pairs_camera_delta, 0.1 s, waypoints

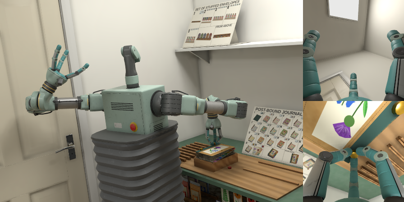R 372 243 2091, 11 98 17, -70 -4 71, 12, tips 0 -12 146, 12 8 146, -13 9 146. L -353 -198 1556, 55 -83 1, 83 55 2, 142, tips 0 82 147, 71 -41 147, -71 -41 147. Base. Camera 756, -11 -98 -17

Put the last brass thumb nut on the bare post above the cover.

R: position x=-1 y=+0 z=+0 rotation rx=+4.9 ry=+43.8 rz=+7.8 grip=-12 thumb thumb_x=+0 thumb_y=+9 thumb_z=-5 index index_x=-17 index_y=-8 index_z=-10 middle middle_x=+15 middle_y=-8 middle_z=-8 | L: position x=+0 y=+0 z=+0 rotation rx=+0.1 ry=+0.0 rz=+0.0 | base forward=+0 left=+0 turn_left=+0.1
